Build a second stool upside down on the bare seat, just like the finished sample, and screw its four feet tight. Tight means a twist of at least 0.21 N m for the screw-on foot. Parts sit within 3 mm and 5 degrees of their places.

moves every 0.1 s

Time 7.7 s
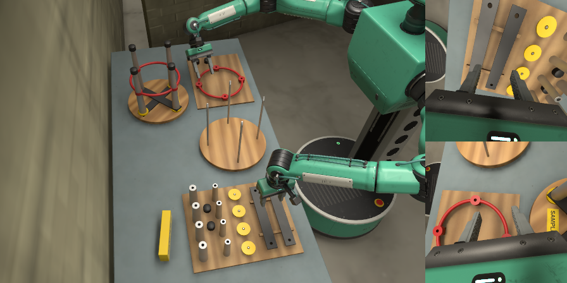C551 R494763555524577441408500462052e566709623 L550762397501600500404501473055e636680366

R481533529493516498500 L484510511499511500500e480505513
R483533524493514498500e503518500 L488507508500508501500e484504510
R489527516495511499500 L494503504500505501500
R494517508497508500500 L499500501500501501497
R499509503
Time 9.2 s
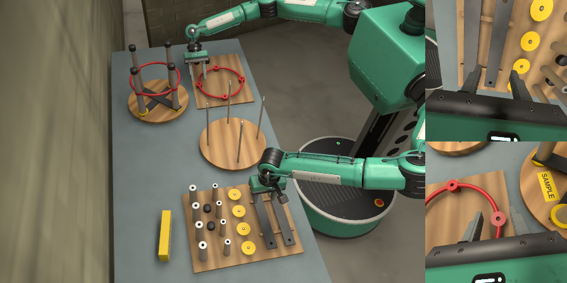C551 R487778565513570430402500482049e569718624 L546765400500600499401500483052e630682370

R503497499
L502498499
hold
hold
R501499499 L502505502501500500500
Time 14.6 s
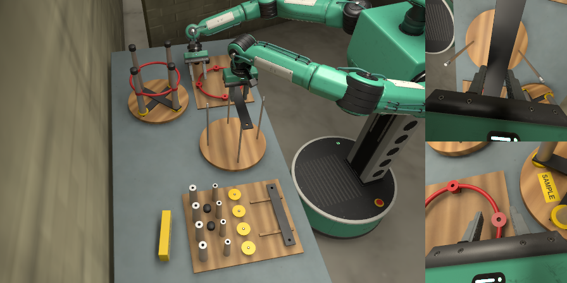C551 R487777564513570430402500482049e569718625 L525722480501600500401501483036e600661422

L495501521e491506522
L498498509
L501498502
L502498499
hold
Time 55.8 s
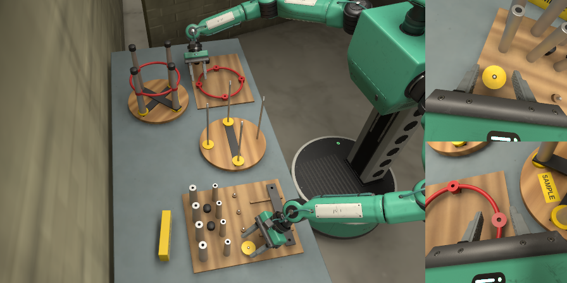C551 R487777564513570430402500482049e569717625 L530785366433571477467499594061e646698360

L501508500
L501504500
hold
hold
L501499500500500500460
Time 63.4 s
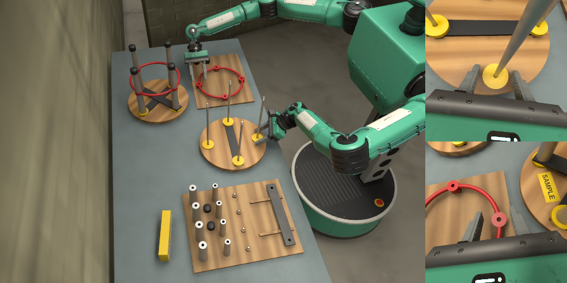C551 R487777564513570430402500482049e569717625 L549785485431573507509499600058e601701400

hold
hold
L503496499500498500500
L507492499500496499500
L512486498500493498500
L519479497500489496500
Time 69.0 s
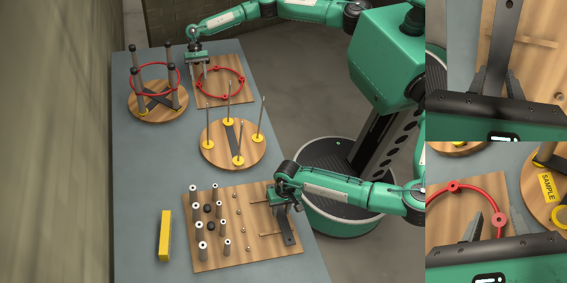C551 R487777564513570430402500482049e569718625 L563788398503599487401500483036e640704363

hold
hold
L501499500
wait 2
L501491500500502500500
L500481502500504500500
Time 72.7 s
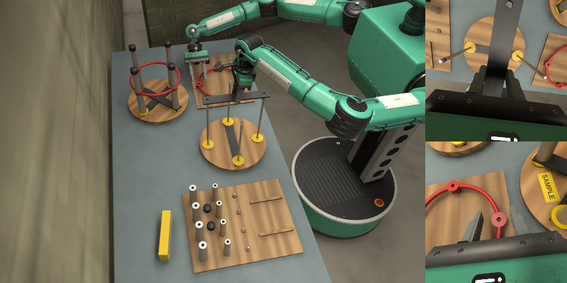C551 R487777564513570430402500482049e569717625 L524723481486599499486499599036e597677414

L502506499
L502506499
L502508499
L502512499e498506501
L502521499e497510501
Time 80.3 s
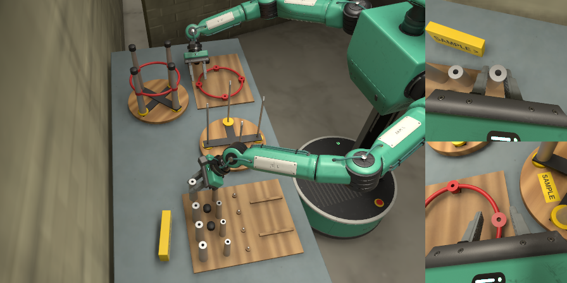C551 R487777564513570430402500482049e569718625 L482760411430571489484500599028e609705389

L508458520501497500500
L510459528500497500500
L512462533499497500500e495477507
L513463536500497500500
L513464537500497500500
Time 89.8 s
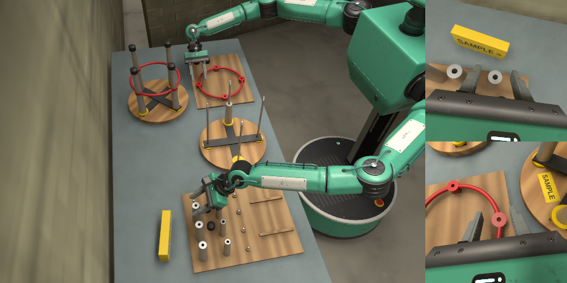C551 R487777564513570430402500482049e569718625 L485766394430571489484499599055e614706383

L502523500e495511507
L502515500e495508506
L502508499
hold
hold
L502498501500500500460
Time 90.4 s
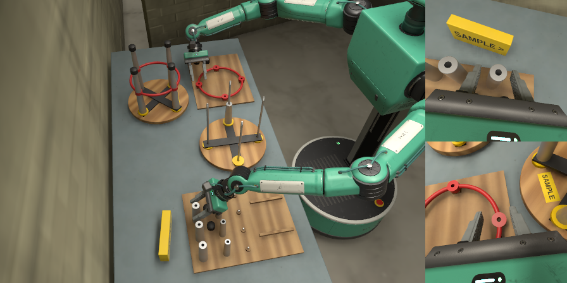C551 R487777564513570430402500482049e569718625 L485772394430571489484499599055e613709385

L502498500500500500460
L501499500500500500460
L501499500500500500472
L501498500
L502491500
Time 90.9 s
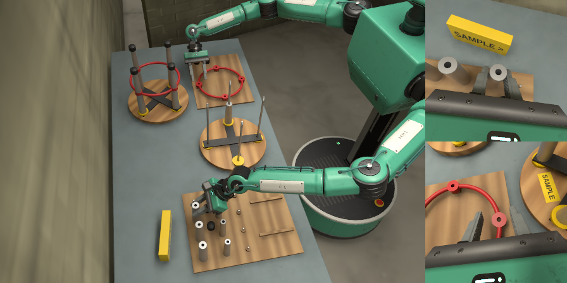C551 R487777564513570430402500482049e569718625 L485772394430571489484499599028e613709385

L502481500
L502468500500501501500
L502461502
L502457512500502500500
L502459524500503500500
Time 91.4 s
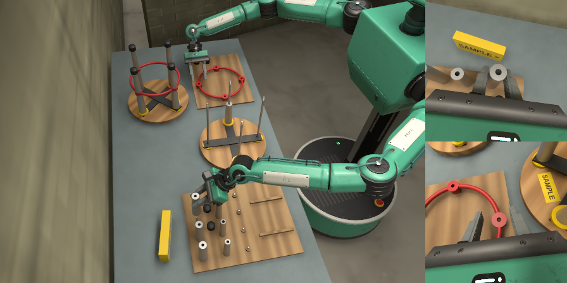C551 R487777564513570430402500482049e569718625 L485755396430571490486499599028e615701382

L502461533500504500500
L503462538500504500500e494479507
L503463541500504500500
L503464542501504500500
L503466541501504500500
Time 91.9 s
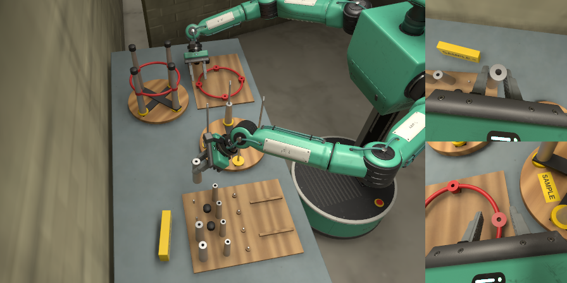C551 R487777564513570430402500482049e569718625 L487735417429571496493499600028e613690385

L503465541500504500500
L503465541500504500500
L503465542500504500500e490482517
L503466542500504500500e489482519
L503467543500504500500e488484521
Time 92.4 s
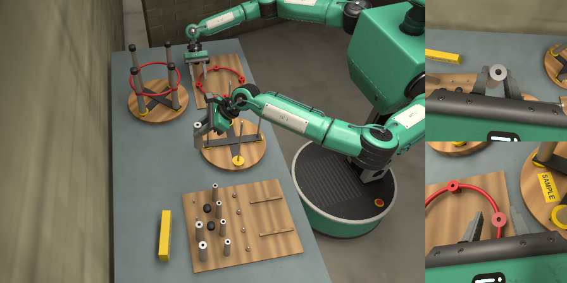C551 R487777564513570430402500482049e569718625 L488717440429571501501500600028e608680392

L503469544500504500500e489485522
L503471545500504501500e489485523
L504478546500504501500
L504484545501504500500
L503492535501504500500
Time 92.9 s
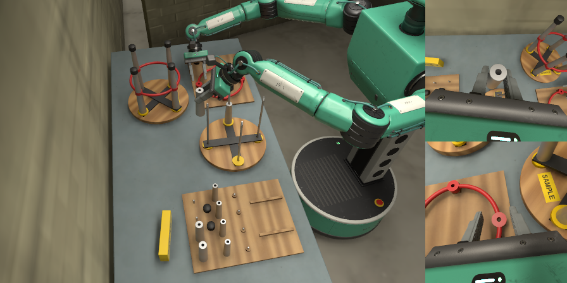C551 R487777564513570430402500482049e569718625 L490704465430571506508499600028e603673404

L502498523
L502500511
hold
hold
hold
hold
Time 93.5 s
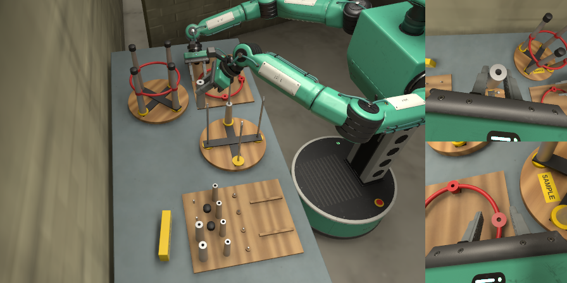C551 R487777564513570430402500482049e569718625 L490704472430571508510499599028e601673407

L507499504
L513500509
L515501511
L513502510e500497502
L508505507
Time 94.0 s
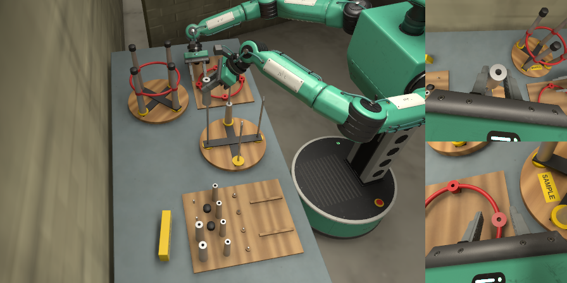C551 R487777564513570430402500482049e569718625 L496705476429570508510499599028e602671407

L504507503
L502509500
L502511499
L502517499
L502525499
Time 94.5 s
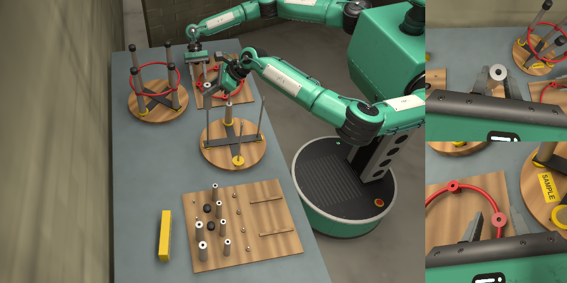C551 R487777564513570430402500482049e569718625 L496713477430571508510499599028e601674406

L502535499
L501542499
L501545500e495522501
L502545500
L502544500
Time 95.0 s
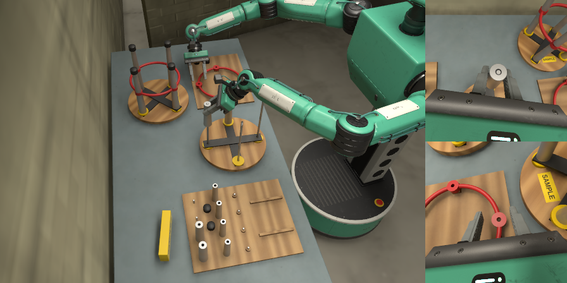C551 R487777564513570430402500482049e569718625 L496737477430571508510499599028e599685405

L502545499
L502545499
L502543499
L502536500
L502528500
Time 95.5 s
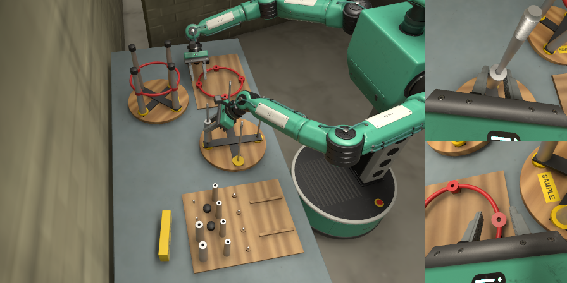C551 R487777564513570430402500482049e569718625 L496760477430571508510499599028e598699406

L502519499
L501512499
L501506499
hold
hold
L502499499500500500518
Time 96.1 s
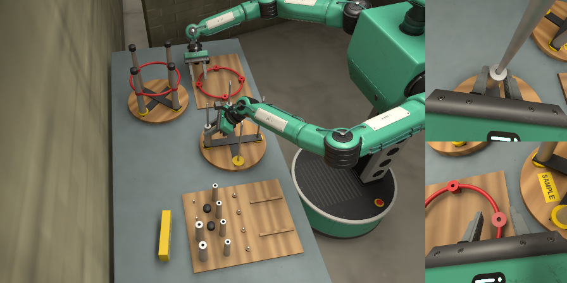C551 R487777564513570430402500482049e569718625 L496766477430570508510499599028e598703407

hold
hold
hold
L501497500
L501490500
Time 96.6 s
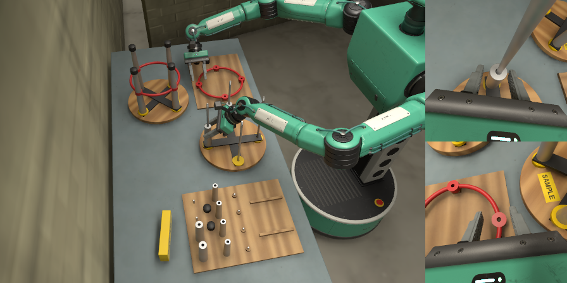C551 R487777564513570430402500482049e569718625 L496765477430571508510499599046e598703407

L501481500e500488500
L502467499e500480500
L501455499e501475499
L501448500
L502447500
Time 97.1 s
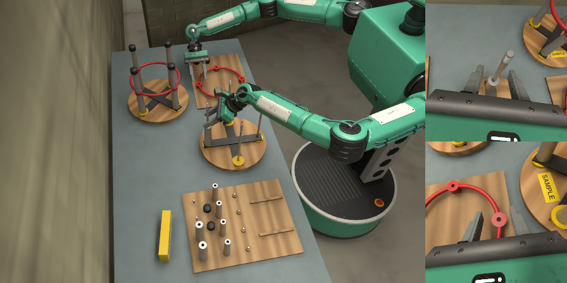C551 R487777564513570430402500482049e569718625 L496746477429570508510499599046e599691405

L502447499
L501447498
L500453493
L500460485500499500500e506480497
L500475472501497500500
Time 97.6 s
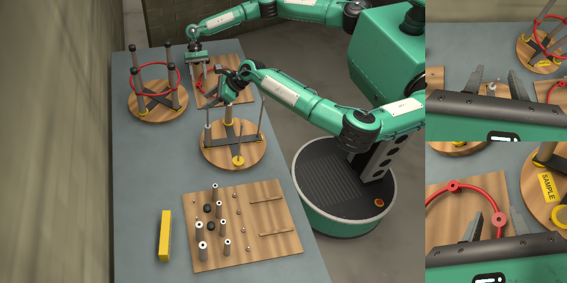C551 R487777564513570430402500482049e569718625 L496720474430571508510499600046e602678404

L500491461500496500503
L499506453500496500500
L498513449500496500500
L498517449500495500500
L499518450500495500500e510512483
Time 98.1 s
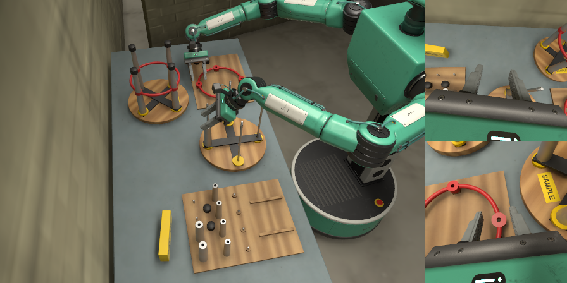C551 R487777564513570430402500482049e569718625 L494723449429571502502499600049e608681392

L499519450500495500500e512511483
L499519450500495501500e510512485
L499520450499495500500
L499520451500495500503
L499520451500495500500
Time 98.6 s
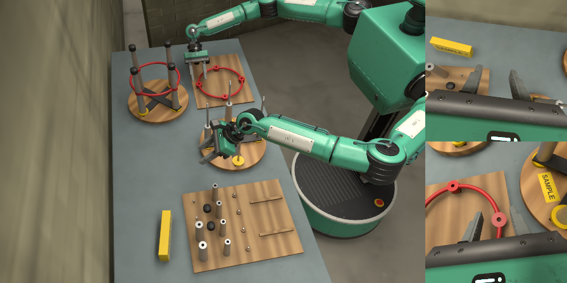C551 R487777564513570430402500482049e569718625 L491734422429571495492499600052e615688383

L499520450500495500500
L499519450500495501500
L500520451500495500500e504513495
L499521451500495500500e501512498
L499521451499495500503e502513499
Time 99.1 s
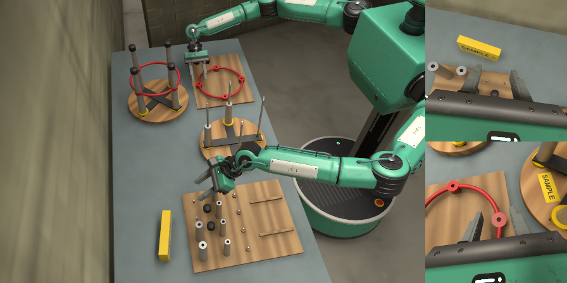C551 R487777564513570430402500482049e569718625 L489746395430571489483499599052e618695379

L500523454499495500500
L500523460500496501500
L500521472500497501500
L501516485500497500500
L501508495
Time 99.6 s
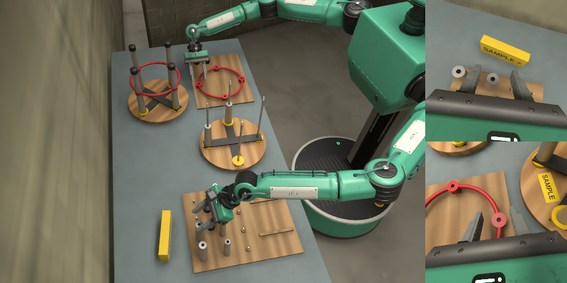C551 R487777564513570430402500482049e569718625 L488758377431571484476499597055e618702378

hold
hold
hold
hold
L501505500
L501513500
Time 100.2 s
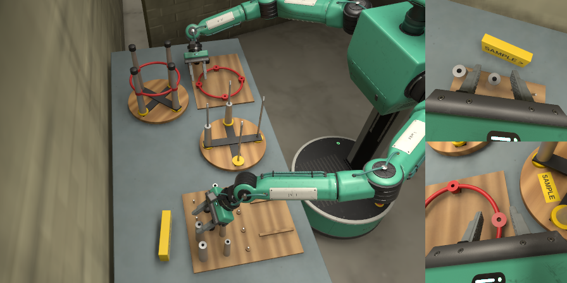C551 R487777564513570430402500482049e569718625 L488760376431571483476499597055e618703379

L501521500
L502525500
L502522500
L501515500
L501507500
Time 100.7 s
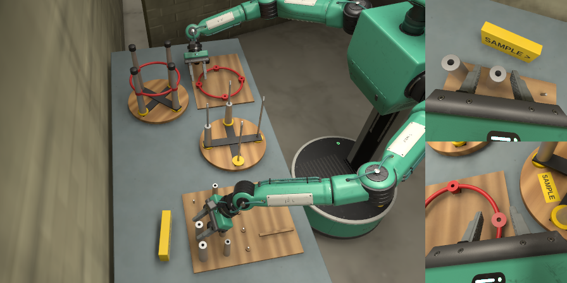C551 R487777564513570430402500482049e569718625 L488771376431571484476499597055e617709381

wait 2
L502499500500500500460
L502499500500500500460
L502499500500500500460
hold
L502499500500500500460
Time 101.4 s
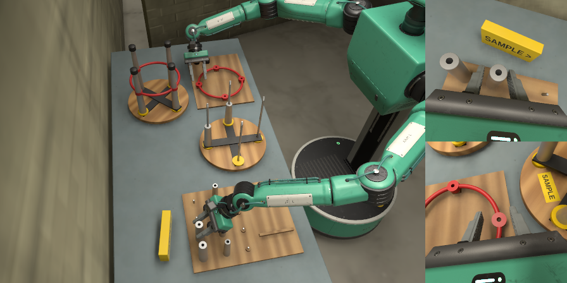C551 R487777564513570430402500482049e569718625 L488772376431571483476499597032e617709381

L501499500500500500468
L501498500
L502490501e499495501
L502479501e500490499
L502464500e500482498
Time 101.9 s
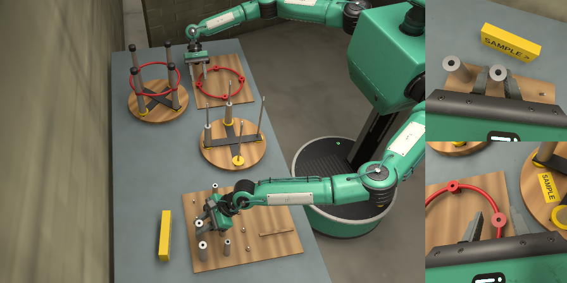C551 R487777564513570430402500482049e569718625 L488768376431571483476499597028e617707380

L502453502500501501500
L505448508500503501500
L509450515500504500500
L513454525500504500500
L516459532500504500500
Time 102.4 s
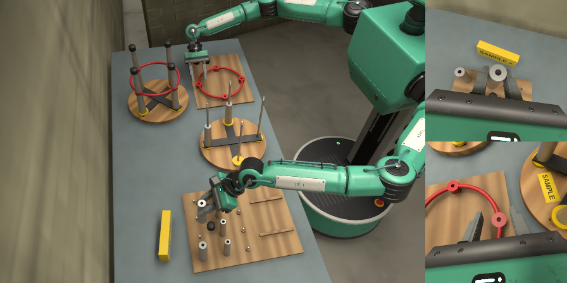C551 R487777564513570430402500482049e569717625 L491743383430570487480499598028e622694375

L519466538500504500500e509479495
L522471542500504500500
L523474544500504500500
L523475544500504500500
L522476544501504499500
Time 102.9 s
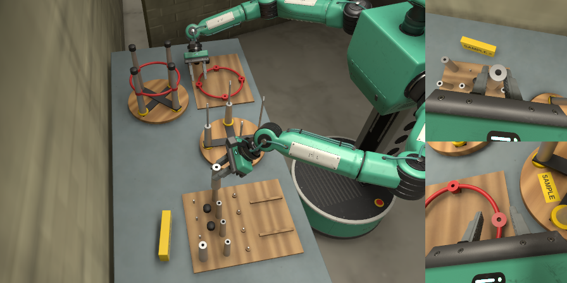C551 R487777564513570430402500482049e569718625 L503727405429570491488500599028e628684371

L522476544501504499500
L522476544500504500500
L523476545500504500500e498484505
L523476545500504500500e496484507
L523476545500504500500e496483508
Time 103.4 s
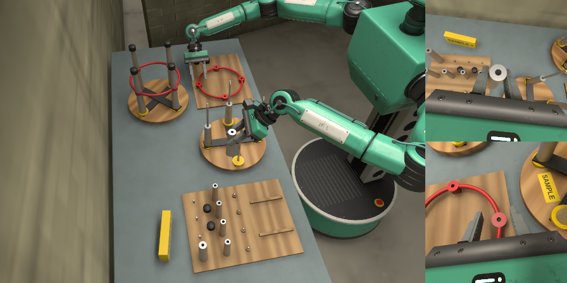C551 R487777564513570430402500482049e569718625 L516714429429570497495500600028e629676373

L522476544500504500500
L523476544501504500500
L524479545501504500500
L524481545500504500500
L524486547500504500500
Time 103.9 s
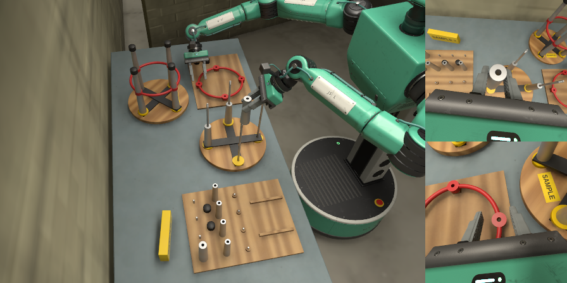C551 R487777564513570430402500482049e569718625 L529702454429571502503500600028e625667379

L524492547500504500500
L524499546500504500500e486489518
L523505543500504500500
L518507532500503500500
L512507520500502500500
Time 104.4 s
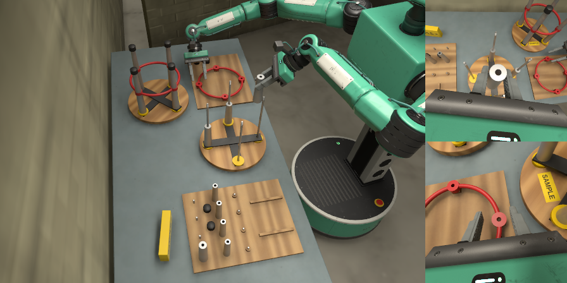C551 R487777564513570430402500482049e569718625 L541703477429571506509500600028e619662388

L506504509
L503501502
hold
hold
L507499505
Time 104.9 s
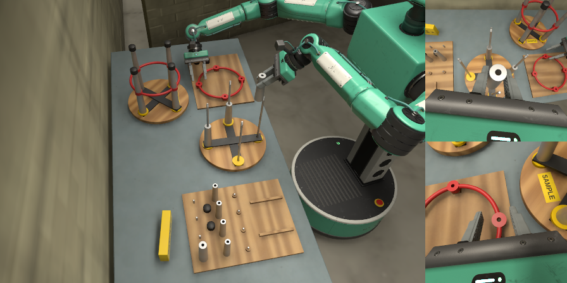C551 R487777564513570430402500482049e569718625 L543704479430571507510500600028e617662389

L512501510
L514502512500500500500
L513503511
L509505507
L504507502
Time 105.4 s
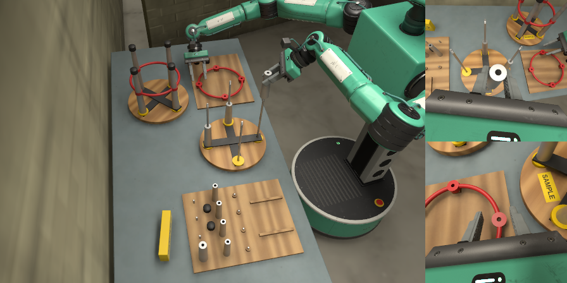C551 R487777564513570430402500482049e569718625 L548707485430571507510500599028e615661392

L501509499
L501511499
L502517499
L502525500
L501535499e492518500
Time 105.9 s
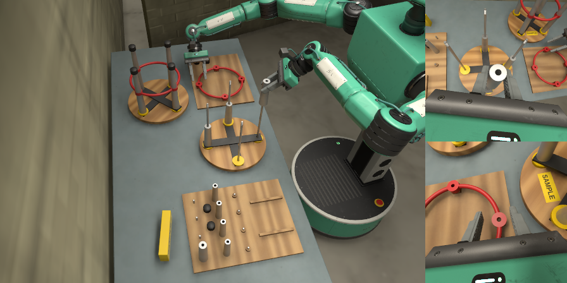C551 R487777564513570430402500482049e569718625 L548717485430571507510500599028e613666392

L501542499e491522500
L502545499e491526499
L502545499e491527500
L502545500
L502545500
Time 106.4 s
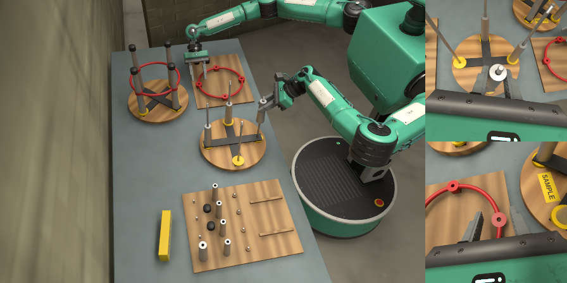C551 R487777564513570430402500482049e569718625 L548743485430571507510500599028e608680392

L502545499
L502543499
L502537499
L502528500
L502519500
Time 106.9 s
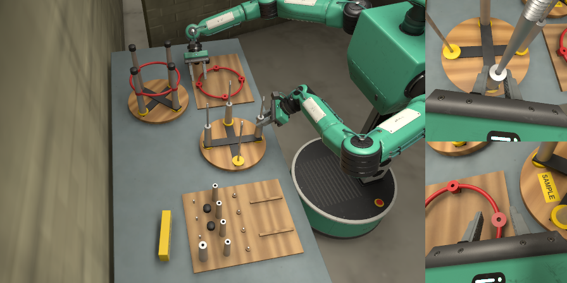C551 R487777564513570430402500482049e569718625 L548763485430571507510499599028e605694394

L501512499
L501506499
hold
hold
L502499500501500500518
hold
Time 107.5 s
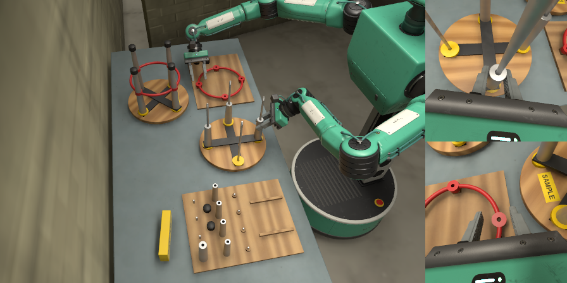C551 R487777564513570430402500482049e569718625 L548766485430571508510499600036e605697394

hold
hold
L501498499
L504492499500499500500
L509483498
L514470497500497500500
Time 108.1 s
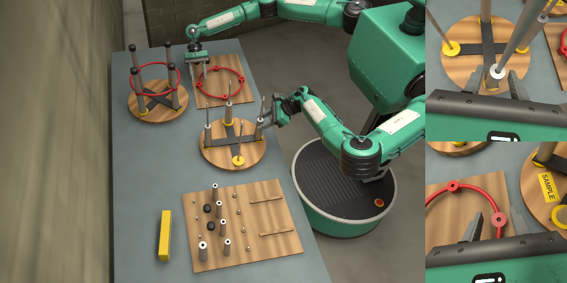C551 R487777564513570430402500482049e569718625 L550762485430571507509499600046e606695393

L518459495500495500500
L518454490500494500500
L515454483500494500503
L508461474499494500500
L498472465499493500500
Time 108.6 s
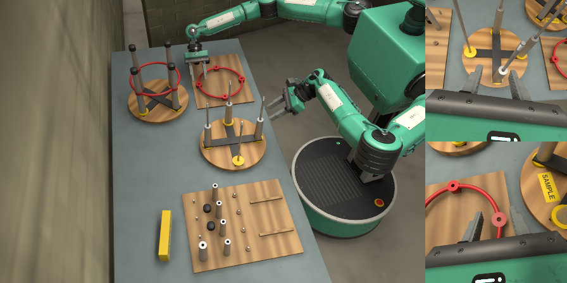C551 R487777564513570430402500482049e569718625 L557740477429571500499499600049e612681387

L488486458500493500500
L480498453500494500500
L477505452500494500500e521504480
L476506452500495500500
L476505453500495500500
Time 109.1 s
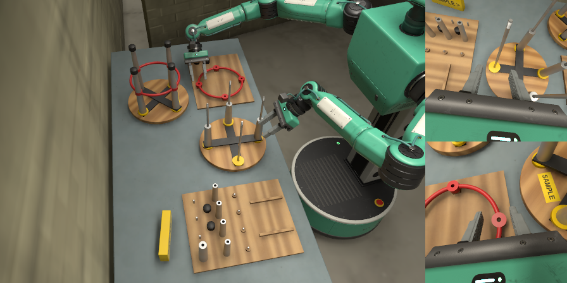C551 R487777564513570430402500482049e569718625 L545738453430571492488500599049e624681375

L477507453500495500500
L477507453500495501500
L476506453500495501500
L476506453500495500500
L476507454500495500503
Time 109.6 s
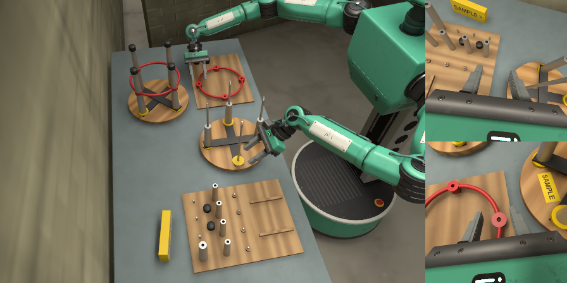C551 R487777564513570430402500482049e569718625 L531743427431571485478500598049e632685369

L477507453500494501500
L477507453500494501500e502504498
L477506453500495500500
L476505454500495500500
L476507454500495501500
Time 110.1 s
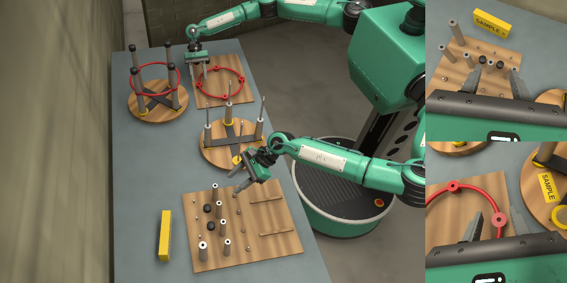C551 R487777564513570430402500482049e569718625 L516747402433571478468499595052e633688368

L476507453500495501500
L477506454500495500500
L477506454499495500500
L476506454499495501500
L476508455500494501503
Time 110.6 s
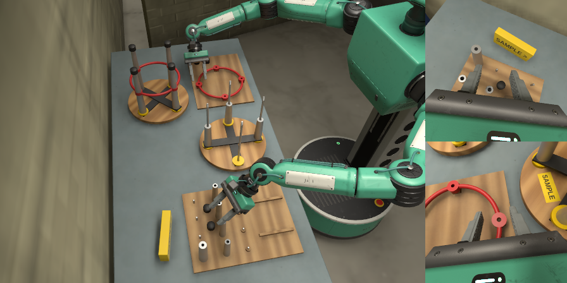C551 R487777564513570430402500482049e569718625 L502751376436571472459500591052e627693371

L478510457500494501500e476511518
L480512462500495501500
L486512473500496501500
L494513486500497500500
L498507495
